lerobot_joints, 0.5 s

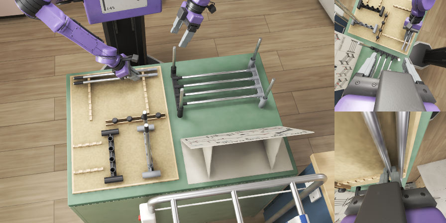R joints 134 17 33 126 -26 -11 138, 376 -12 28, 2 50 -86, -100 9 2, 11. L joints 130 67 81 119 -29 -92 -4, 427 163 304, 21 -46 -86, -98 -12 -17, 74. Torso joints 674. Base. Camera 1274 -91 1357, -46 12 -88, 23 97 1
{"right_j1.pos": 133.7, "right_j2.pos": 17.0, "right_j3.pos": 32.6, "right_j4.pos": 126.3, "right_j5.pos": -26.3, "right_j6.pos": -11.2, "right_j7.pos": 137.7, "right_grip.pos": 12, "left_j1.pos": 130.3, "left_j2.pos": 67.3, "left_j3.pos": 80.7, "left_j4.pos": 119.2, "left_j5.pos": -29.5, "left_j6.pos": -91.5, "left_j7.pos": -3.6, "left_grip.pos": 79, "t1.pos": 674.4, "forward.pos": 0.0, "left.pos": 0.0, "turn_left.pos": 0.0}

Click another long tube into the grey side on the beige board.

{"right_j1.pos": 140.1, "right_j2.pos": 23.1, "right_j3.pos": 37.1, "right_j4.pos": 121.5, "right_j5.pos": -24.2, "right_j6.pos": -31.6, "right_j7.pos": 138.3, "right_grip.pos": 0, "left_j1.pos": 130.3, "left_j2.pos": 67.3, "left_j3.pos": 80.6, "left_j4.pos": 119.2, "left_j5.pos": -29.5, "left_j6.pos": -91.5, "left_j7.pos": -3.7, "left_grip.pos": 79, "t1.pos": 674.6, "forward.pos": 0.2, "left.pos": 0.0, "turn_left.pos": 0.0}
